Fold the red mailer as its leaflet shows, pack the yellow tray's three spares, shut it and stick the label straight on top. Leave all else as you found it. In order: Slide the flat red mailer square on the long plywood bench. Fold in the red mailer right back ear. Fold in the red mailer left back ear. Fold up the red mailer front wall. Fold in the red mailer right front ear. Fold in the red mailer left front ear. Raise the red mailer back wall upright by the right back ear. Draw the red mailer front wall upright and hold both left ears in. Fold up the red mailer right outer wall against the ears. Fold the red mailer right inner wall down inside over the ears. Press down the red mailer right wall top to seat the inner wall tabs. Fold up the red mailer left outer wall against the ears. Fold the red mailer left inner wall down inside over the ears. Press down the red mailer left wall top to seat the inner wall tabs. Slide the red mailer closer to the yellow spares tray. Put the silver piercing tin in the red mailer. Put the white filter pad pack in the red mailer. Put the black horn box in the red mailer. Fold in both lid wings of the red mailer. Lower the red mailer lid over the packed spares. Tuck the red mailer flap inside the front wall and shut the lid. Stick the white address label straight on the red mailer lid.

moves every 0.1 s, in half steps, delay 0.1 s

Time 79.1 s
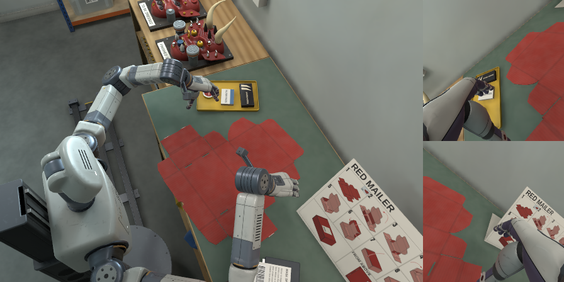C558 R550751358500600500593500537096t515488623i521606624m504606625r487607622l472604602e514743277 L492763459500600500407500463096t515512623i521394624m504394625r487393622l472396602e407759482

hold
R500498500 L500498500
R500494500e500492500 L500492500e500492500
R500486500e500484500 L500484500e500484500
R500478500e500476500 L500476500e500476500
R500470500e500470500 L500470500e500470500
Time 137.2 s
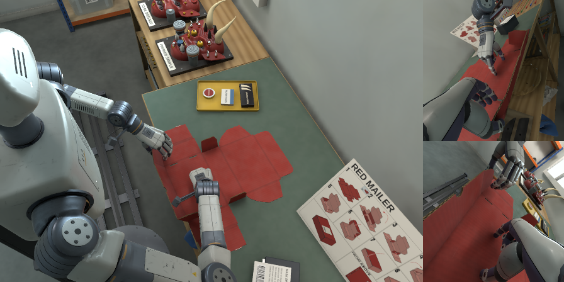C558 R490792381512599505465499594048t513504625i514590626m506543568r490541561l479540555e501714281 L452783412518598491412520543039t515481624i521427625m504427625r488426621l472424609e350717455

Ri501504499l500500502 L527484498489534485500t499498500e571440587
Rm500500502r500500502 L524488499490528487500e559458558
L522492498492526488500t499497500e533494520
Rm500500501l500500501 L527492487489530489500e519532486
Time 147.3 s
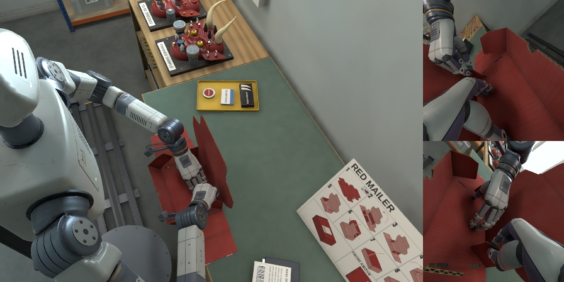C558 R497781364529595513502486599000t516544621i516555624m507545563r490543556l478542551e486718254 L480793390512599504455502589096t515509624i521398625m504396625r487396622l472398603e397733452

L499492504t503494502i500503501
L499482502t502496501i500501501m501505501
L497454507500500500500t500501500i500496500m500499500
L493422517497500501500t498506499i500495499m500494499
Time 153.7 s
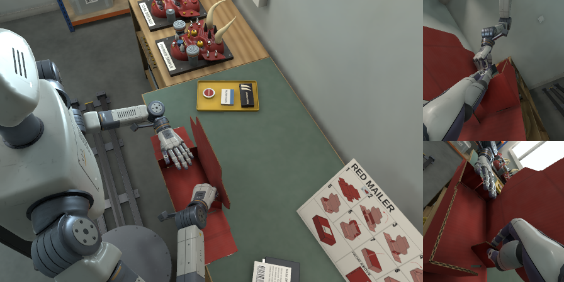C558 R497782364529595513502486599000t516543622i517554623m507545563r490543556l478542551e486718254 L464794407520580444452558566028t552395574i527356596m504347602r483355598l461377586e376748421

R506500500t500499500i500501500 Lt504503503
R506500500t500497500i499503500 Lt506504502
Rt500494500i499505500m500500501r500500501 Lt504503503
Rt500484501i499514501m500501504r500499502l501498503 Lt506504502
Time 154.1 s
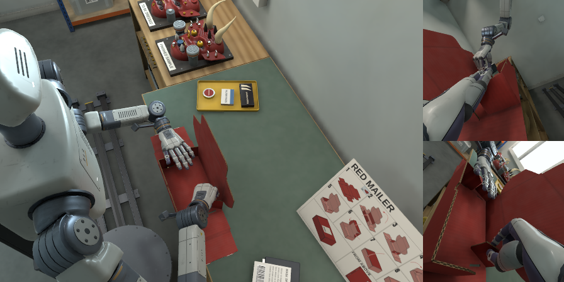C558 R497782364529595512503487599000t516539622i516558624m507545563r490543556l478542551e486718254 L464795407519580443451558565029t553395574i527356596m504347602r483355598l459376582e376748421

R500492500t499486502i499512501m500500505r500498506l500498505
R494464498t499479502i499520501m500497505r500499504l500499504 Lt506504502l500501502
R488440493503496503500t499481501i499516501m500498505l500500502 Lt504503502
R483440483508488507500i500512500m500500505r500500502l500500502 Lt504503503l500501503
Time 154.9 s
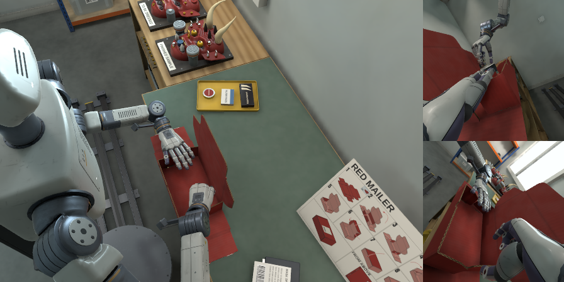C558 R492768358517595526488476596039t515509624i515584625m506544574r490541563l478540557e490703244 L464795407519580443452558566030t556396575i527356596m504347602r483355598l460376583e376748422

R490488477516476515500r500500502 Lt504503502
R487490488514480512500l500500501 Lt504503502
R494494489509486510500r500499501 Lt505503502l500502503
R508498486506492507500r500499501e555410550 Lt502502502
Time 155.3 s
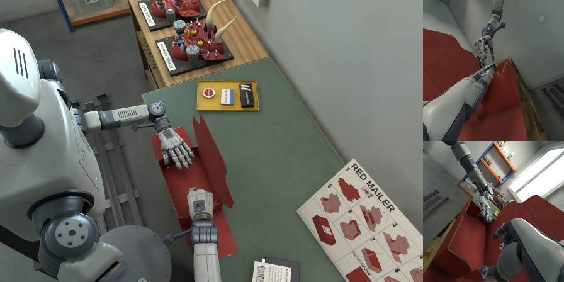C558 R489765355505593537477465591040t515509624i515584625m506544574r490541565l478539559e500684248 L464794407519580443452558566030t558397574i527356596m504347602r483355598l460377584e376748422

R509498484505494504500
R501498487504492506500 Lt500502502
R497500492e513476520
R499502497499496502500e504492506
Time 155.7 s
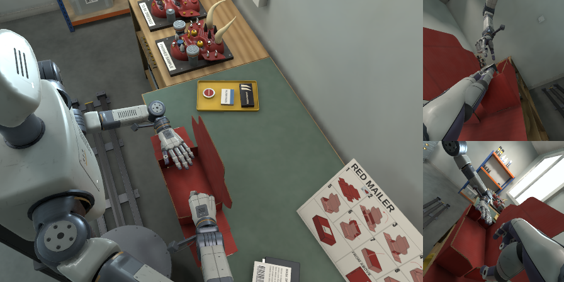C558 R490765352500591540475461588040t515509624i515584625m506544574r490540566l478539559e506673254 L464794407519580443452558566030t555396574i527356596m504347602r483355598l461377585e376748421

Lt505503502l498502502
Lt506504502
R501500503
Lt503503503
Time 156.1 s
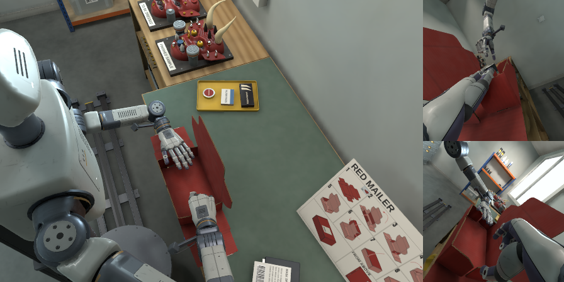C558 R489765352500592540474461588040t515509624i515584625m506544574r490540566l478539559e506673254 L464794407519580443452558566031t557397574i527356596m504347602r483355598l460377585e376748421

Re493512491 Lt498500503l499502502
Re486520477 Lt496500503
Re483526478 Lt498501502
Re485520479 Lt499501502
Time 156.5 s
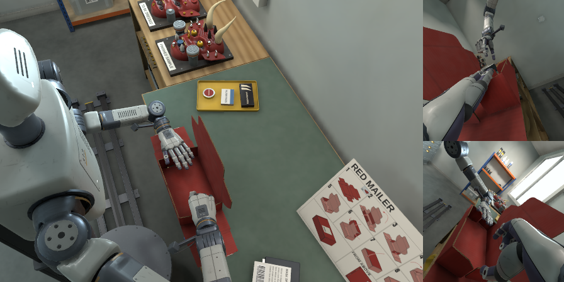C558 R489765352500592540474461588040t515509624i515584625m506544574r490540566l478539559e504677251 L464795407519580443452558566029t552395575i527356596m504347602r483355598l460378586e376748421

Re487518484 Lt499501502l499501501
Re487518484 Lt498500502
hold
Re490512487
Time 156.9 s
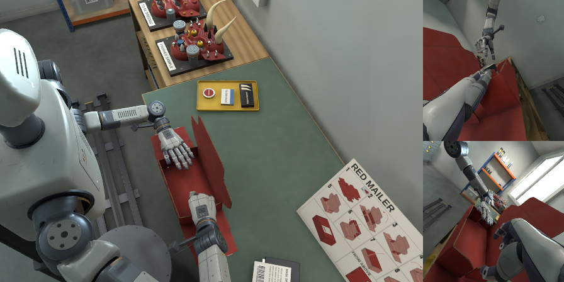C558 R489765352500592540474461588040t515509624i515584625m506544574r490540566l478539559e502680248 L464795407519580443452558566028t549394575i527356596m504347602r483355598l460377585e376748421

Re486518486 Lt502502501
Lt504502501
Re489514489 Lt504502501
Lt505503501
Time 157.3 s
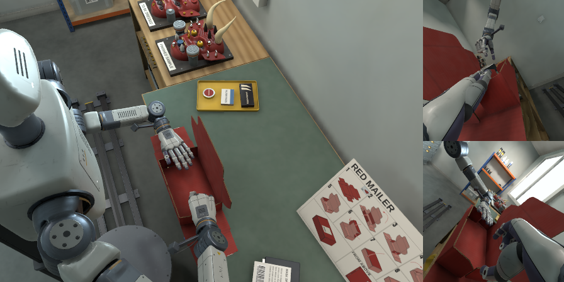C558 R489765352500592540474461588040t515509624i515584625m506544574r490540566l478539559e499683246 L464795407519580443452558566028t550395575i527356596m504347602r483355598l460377585e376748421

Re489516491
hold
Re487516488 Lt504502502
Re486518488 Lt505502502
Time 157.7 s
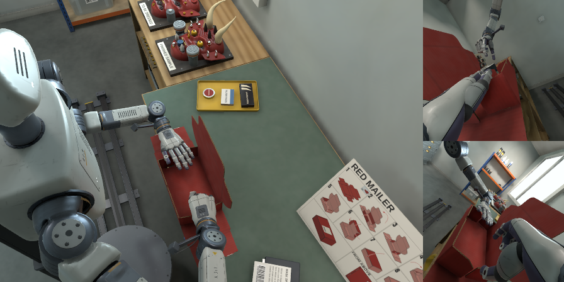C558 R489765352500592540474461588040t515509624i515584625m506544574r490540566l478539559e497685244 L464795407519580443452558566029t551395574i527356596m504347602r483355598l460377585e376748421

Re484520487 Lt502501502
Re482522486 Lt499501502
Re481524488
Re479526487 Lt499501501l498501501
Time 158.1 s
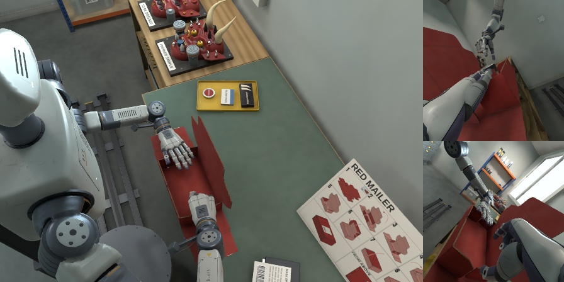C558 R489765352500592540474461588040t515509624i515584625m506544574r490540566l478539559e494690241 L464795407519580443452558566028t550395574i527356596m504347602r483355598l460377585e376748421

Re479526487
Lt501501501
Lt502501502
Lt502501502l499502502
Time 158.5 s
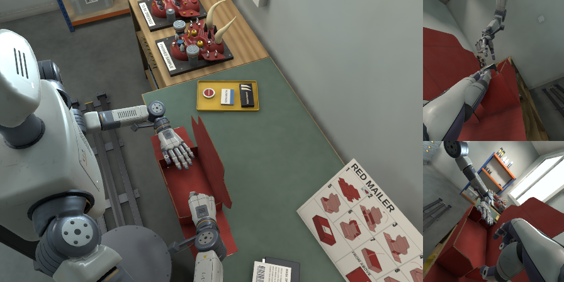C558 R489765352500592540474461588040t515509624i515584625m506544574r490540566l478539559e491693240 L464795407519580443452558566028t549394574i527356596m504347602r483355598l459377585e376748421

hold
Ll500502502
R500502500502500501500 Lt502502501
R490500492510498506500 Ll500502502
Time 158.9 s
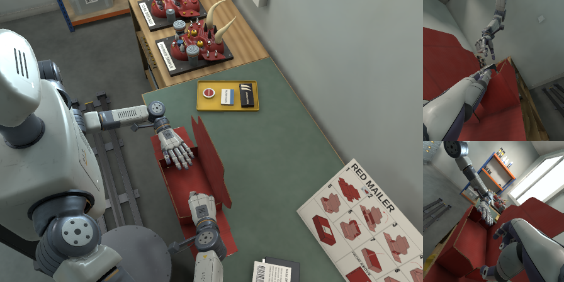C558 R489765352500591540474461588040t515509624i515584625m506544574r490540566l478539559e491694239 L464795407519580444452558566028t549394574i527356596m504347602r483355598l460378585e376748421

R481496482521494513500 Ll499501502
R476494475528494516500 Lt502501502
R476494475530494516500 Lt503501502
R475496477532494517500 Lt501501502l499501501
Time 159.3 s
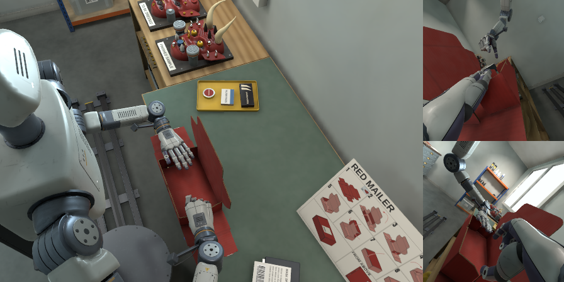C558 R484763348489583555475444579040t515509624i515584625m506544574r490540566l478539559e479702233 L464795407520580444452558566028t550394574i527356596m504347602r483355598l460377585e376748421

R476496475532494517500 Lt501501501l499501501
R478500470533498515500 Lt501502501
R478506463533502513500 Lt501501501
R485518451530510510500 Lt503502501
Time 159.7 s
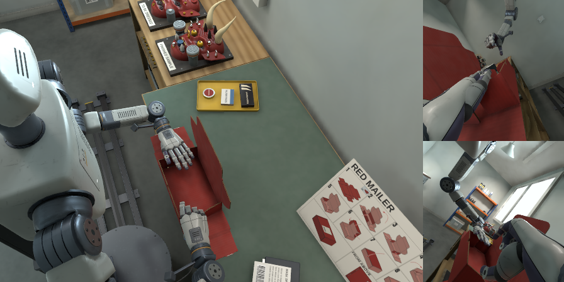C558 R478762342480566573481425563040t515509624i515584625m506544574r490540566l478539559e469707229 L464795407520580444452558566028t549394574i527356596m504347602r483355598l460376584e376748421

R493526441527518507500
R498534436526524504500 Ll498502502
R499536437526526504500 Lt502501502
R499536437525526503500 Lt501501502
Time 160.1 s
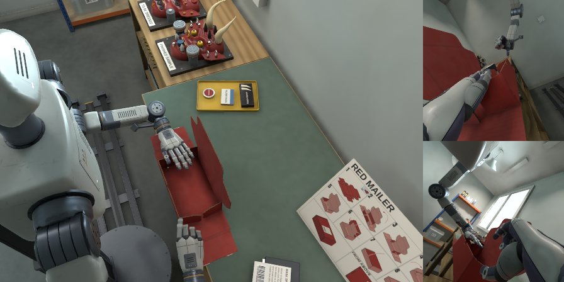C558 R478767329490549586493413549040t515509624i515584625m506544574r490540566l478539559e459710226 L464795407520580443452558566028t550394574i527356596m504347602r483355598l460376584e376748421

R499536437522524504500 Ll499503503
R500526457516516504500 Lt501502502
Ll499503503
R502502501
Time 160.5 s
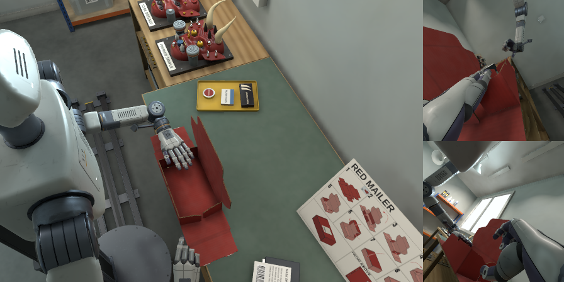C558 R478772320500539592500408539040t515509624i515584625m506544574r490540566l478539559e453713226 L464795407519580444452558566028t549394574i527356596m504347602r483355598l460378586e376748421

R501502503500500500500 Lt502501501
hold
hold
Ll499501501
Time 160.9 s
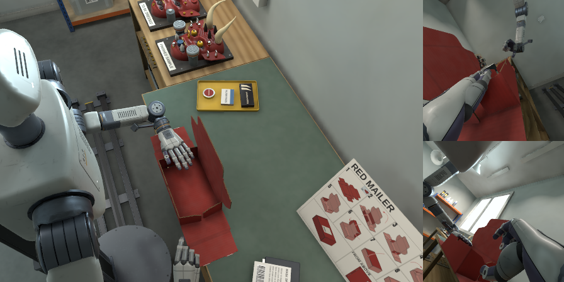C558 R478772320500539592500408539040t515509624i515584625m506544574r490540566l478539559e453714226 L464795407520580444452558566028t549394574i527356596m504347602r483355598l460378586e376748421

hold
R502500505
hold
hold
Ll500501501
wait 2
Ri500501500 Ll499501502
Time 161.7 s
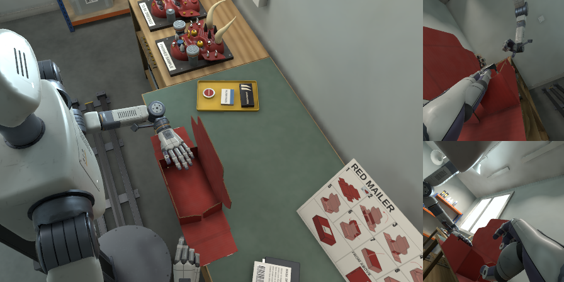C558 R478772321500539592500408539040t515509624i515584625m506544574r490540566l478539559e453714227 L464795407519580443452558566028t549394574i527356596m504347602r483355598l461378585e376748421

Rt500496501i501505501m500500508r500499503l501499501
Rt500489501i503513501m499509529r500498518l501497511 Ll499501502
Rt500483499i505516499m498536546r498518546l500505533 Lt502502502l498501501
Rt500484498i505514498m498559539r497557551l496535546 Ll498502502
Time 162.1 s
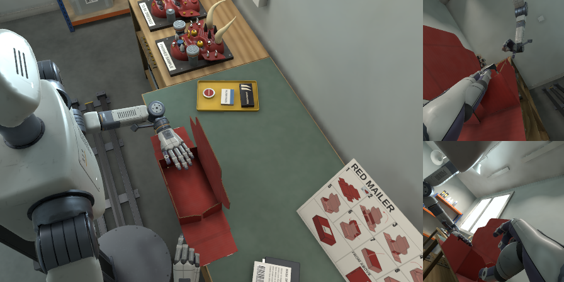C558 R478772321500539592500408539061t515499625i518597626m505553606r490539589l480536574e453714227 L464795407520580444452558566028t549394574i527356596m504347602r483355598l461376584e376748421

Rt500489498i503509498m499545521r498561535l491563531
Rm500526503r500547508 Lt502501502
Rm500512500r500520498l498530495
Rr500509498l501509496 Ll498502501
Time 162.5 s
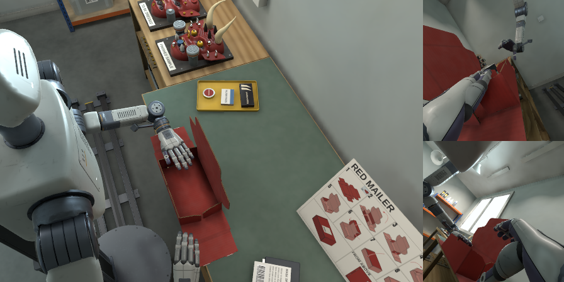C558 R478772321500539592500408539096t515488623i521606624m504602626r488603622l471598605e453714227 L464795407520580444452558566028t550395575i527356596m504347602r483355598l460377586e376748421

Rm500504500l501506497 Ll498501500
Lt500501501l498501500
R504514500503504499500t500504501i500491501m500495499r500495500l500499501
R507542492513514499500 Lt502502500
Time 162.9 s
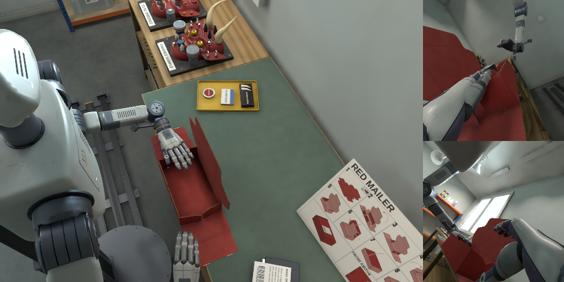C558 R478773321501538592500408538096t515489623i521603625m504605625r488605622l472604603e453714227 L464794407520580444453558566028t549394575i527356596m504347602r483355598l460378586e376748421

R510566487522522498500t500508501m500495500 Ll498501499
R508574486525524497500t500503501m500499501r500495500l500496502 Lt505502501l498501499
R512564492520522497500t500507502i500497501m500498501r500496500 Ll498500498
R521546502515516500500t500501500i500500501m500499500l500498501 Ll498500497
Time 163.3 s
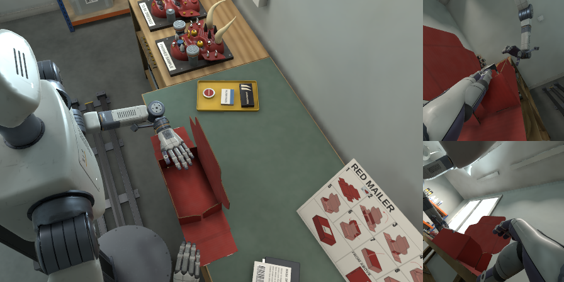C558 R480786318516523596503403523089t515495625i521596625m504601626r488599622l472599605e446730239 L464794407520580444452558566029t552395574i527356596m504347602r483355598l460378586e376748421

R534528512509510499500t500506501i500498501m500498500 Lt501501501l498499496
R548512519t500508501i500496501m500498500 Lt500501501l498498496
R549500522t500510501i500494500m500498500 Ll499499498
R529486514i500496500m500498500 Ll500501500
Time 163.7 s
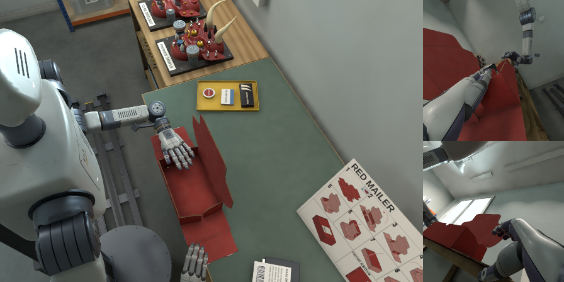C558 R488789321520519596504402518076t515504626i521592627m504598626r488598622l472598606e449735247 L464795407519580443452558566028t550394574i527356596m504347602r483355598l458375580e376748421

R509468506501500503500t500503500i500499500 Lt501501502l500502502
R503440503506500507500t500496500i500504500m500501500r500501500 Lt500501502l500502502
R501426507510500508500t500489499i500508500m500503500r500503500l500502499 Ll500501503
R500434511508500507500t500487498i500509499m500504500l500503499 Lt500502503l501501503
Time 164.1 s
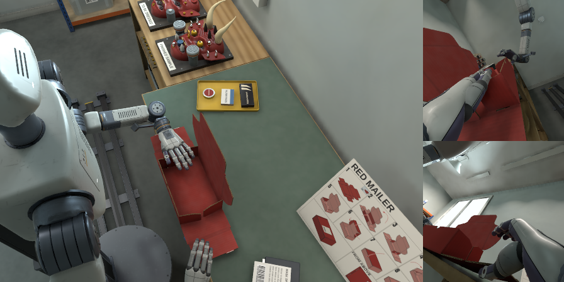C558 R489778322520516597507401515081t515501626i521595626m504599626r488599622l472599605e448730240 L464795407519580443452558566028t550394573i527356596m504347602r483355598l459376582e376748421

R496452520508500507500t500488498i500507499m500504500r500504500l500503498 Ll501502503
R490462541507500509500t500492498l500502499
R484466562510500513500t501495499 Ll500502503
R482470572516502515500
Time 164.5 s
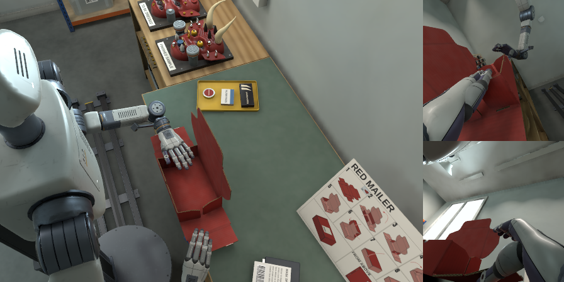C558 R487769329519512598514401510096t514488623i521602625m504602626r488603622l472601604e446728238 L464795407519580443452558565028t551395574i527356596m504347602r483355598l460377584e376748422

R481478574520506519500t501503501r500496500l500498501e483534536
R483494569520508519500r500500499l500501500 Ll500501501
R489504554517506516500t501505502r500501500l500501500 Ll500502502
R492506536t503508503 Ll500502503
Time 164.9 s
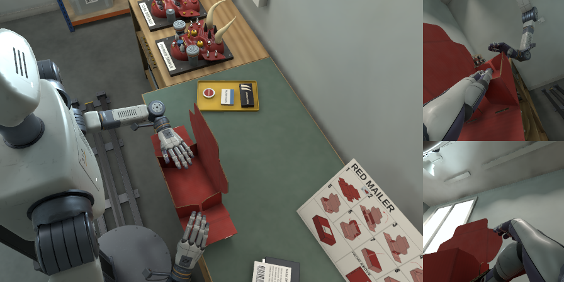C558 R484766342522502598526403497096t510484621i521602625m504602626r488602621l472601604e443735245 L464794407519580443452558565029t553395573i527356596m504347602r483355598l460377585e376748422

Rt506511504 Lt498502504l500501501
Rt508512504 Lt498501504l500501502
Rt509512504
Rt509511504
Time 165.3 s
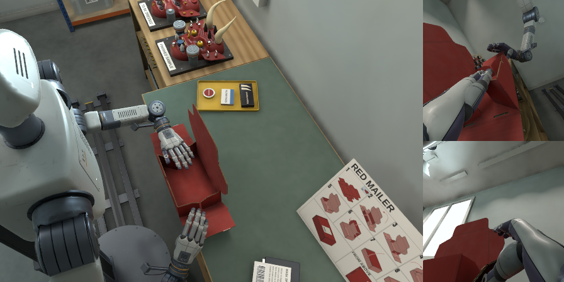C558 R484766343522502598526404496096t510488623i521602625m504602626r488603622l472602604e442736246 L464794407519580443452558565029t553395574i527356596m504347602r483355598l460377585e376748422

Rt510511504 Lt498502503
Rt510511504 Ll500501501
R504500501504502501500t510508503i500502500m500502500r500502500l500501499 Lt499502503
R508506486499506497500t510507502
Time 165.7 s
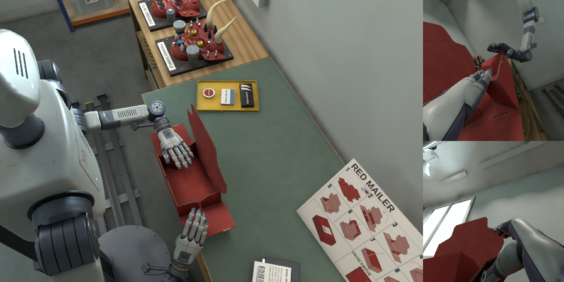C558 R484767343522502597527404496096t513491624i521602625m504603626r488604622l472602603e442736246 L464794407519580443452558565029t552395574i527356596m504347602r483355598l460377586e376748422

R514510471496510494500l500501500 Lt499501503
R516512461494512493500t507506502l501499501 Lt498501503
R517512457492512493500t506504501
R516510455491510490500l500501500 Ll499501501
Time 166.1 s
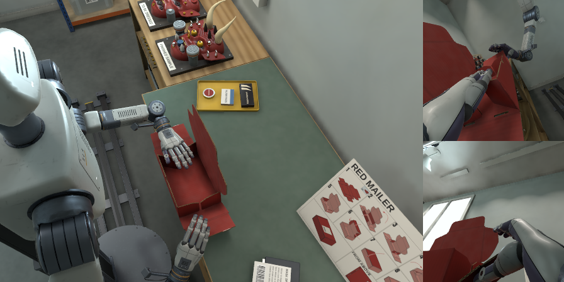C558 R487769336529506595522402499094t522494625i521603625m504604626r487605622l473602604e441734243 L464794407519580443452558565028t550395575i527356596m504347602r483355598l461377585e376748422

R513510456493506486500t500501500
R511510457493506486500t498500500
R510508465494504489500t497499500
R506504481t496498500 Lt502502502
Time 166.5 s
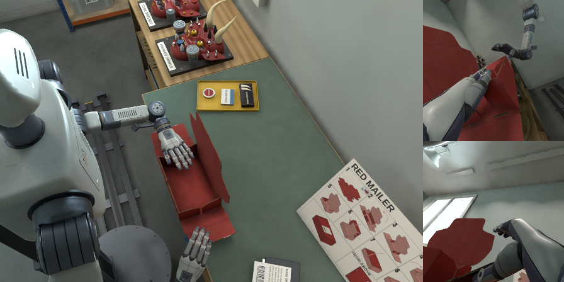C558 R489771327534508594513401503096t521493625i521603625m504604626r487605622l472602604e441731239 L464795407519580443452558566028t548395575i527356596m504347602r483355598l461377585e376748421

R504502495499502497500t495499500
Rt495499499 Lt503502501l498501501
R501500503500500500500
Rt498500500 Lt503501501
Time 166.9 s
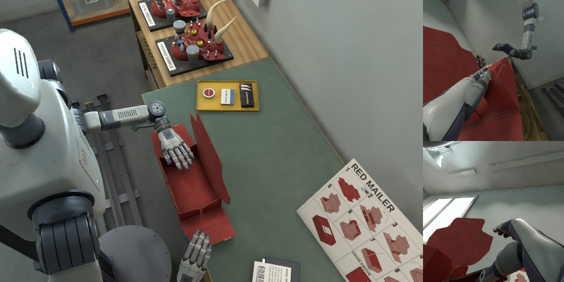C558 R489771326535507593511401504096t515490623i521603625m504604626r487605622l472602604e441731239 L464795407519580444452558566028t548395575i527356596m504347602r483355598l460377585e376748421

Rt498500500
Lt502501501
L498516499t502502501
Rt501499500 L498518499
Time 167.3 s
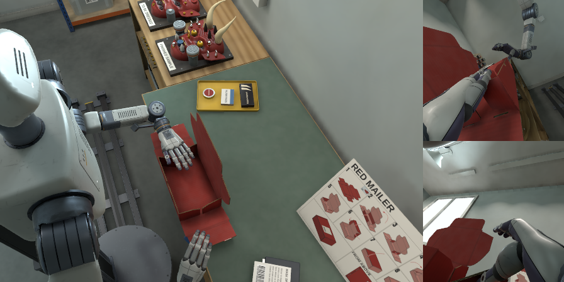C558 R489771326535507594511401504096t513490623i521603625m504604626r487605622l472602603e441731239 L464795407519580444452558566027t548394574i527356596m504347602r483355598l460377585e376748421

R497492512503506503500 L498520499l499502502
R492480525509514506500 Lt503501502
R486472535513518510500t501501500 Lt503502502
R484474539513518510500
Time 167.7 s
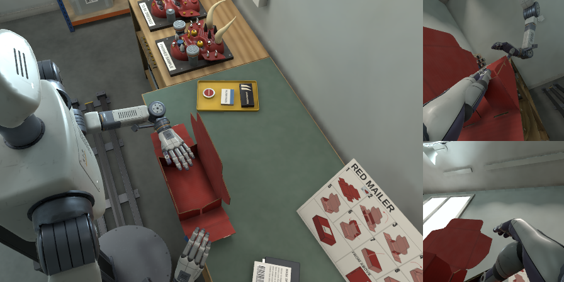C558 R488767329541504591515401497096t513488623i521603625m504604626r487605622l472602603e437732240 L464795407519580444452558566027t549394574i527356596m504347602r483355598l460377585e376748421

R485480542513512512500t502501501
R488486545513506512500t503501501 Lt503502503
R493492534510504508500 Lt504503503l499502502
Rt504502501 Lt503502503
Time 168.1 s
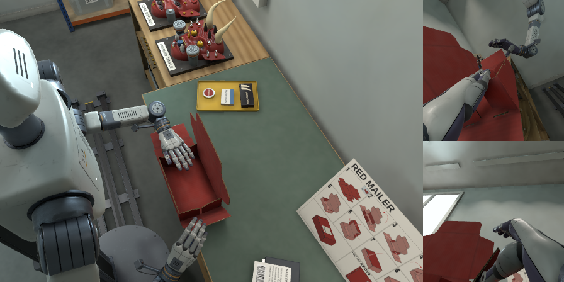C558 R485764337547500588521403488096t514489623i521603625m504604626r487605622l472602603e432736244 L464795407519580444452558566027t548394574i527356596m504347602r483355598l460377585e376748421

hold
hold
Lt503503503l500502502
R500500511502494501500
R497504529502480505500 Lt503503503l499501501
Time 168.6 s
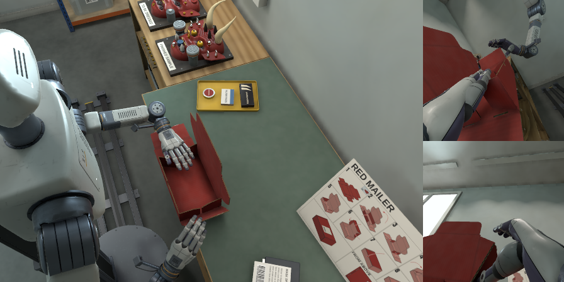C558 R485764337547499588522403488096t515490624i521603625m504604626r487605622l472602603e432736245 L464795407519580444452558566027t548394574i527356596m504347602r483355598l460378586e376748421

R497508544501468507500
R498512549500464504500
R500512543499468502500
R500508526
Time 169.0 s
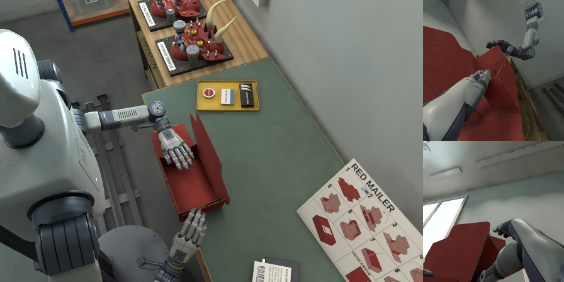C558 R484765345527500596527404492096t515491624i521603625m504604626r487605622l472602603e441738248 L464795407519580444452558566027t548394574i527356596m504347602r483355598l461378585e376748421

R500504511497494501500 L496518500
Rt501499500 Lt503503503
R501500503500500500500
Rt501498499 Lt503503503
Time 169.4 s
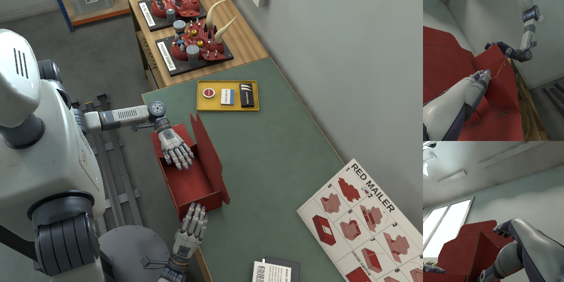C558 R483766347522501597527404495096t516491624i521603625m504604626r487605622l472602603e442738248 L464795407519580444452558566028t548394574i527356596m504347602r483355598l460378585e376748421

Lt503502503
L496516500498500506500t502502503
L494512500497500507500t502502503
Lt502502503
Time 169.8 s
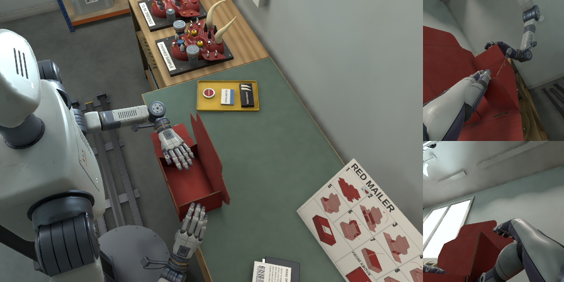C558 R483766347522500597527404494096t515489623i521603625m504604626r487605622l472602603e442738248 L464795407518580444451557566028t548394575i527356596m504347602r483355598l460378585e376748421

Rt501500500 L496512499t503502502
hold
Rt500501500 Lt501501501
Lt503502501l499501502
Rt500502501 L498512499t504502501
